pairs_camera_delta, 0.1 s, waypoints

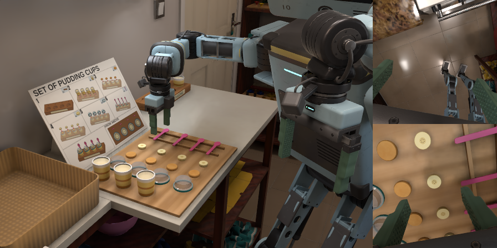R -87 7 1349, -1 90 44, 48 -38 79, 70. L 201 68 649, -2 90 43, -51 -38 77, 110. Base. Camera 1560, 2 -90 -43

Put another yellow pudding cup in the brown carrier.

R: position x=-8 y=+24 z=-51 rotation rx=-0.2 ry=+0.2 rz=-0.8 | L: position x=-1 y=+0 z=+0 rotation rx=+0.1 ry=-0.1 rz=+0.2 | base forward=+0 left=+0 turn_left=+0.0
